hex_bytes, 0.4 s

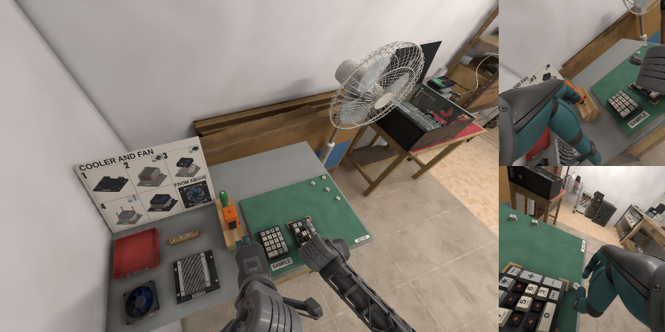R 276 751 180, -2 99 12, 99 0 13, 9, tips 17 30 106, 17 65 108, 7 43 75, -10 41 66. L 15 551 88, 0 100 0, 23 0 -97, 96, tips 15 12 123, 21 -106 124, 4 -106 125, -13 -107 122. Base. Camera 799, 0 81 59, 100 0 0

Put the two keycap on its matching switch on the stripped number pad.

7B383989A7CF817963E68800800800800800800800800800800800800800800800800800800000800800800800800800800800800800800800800800800
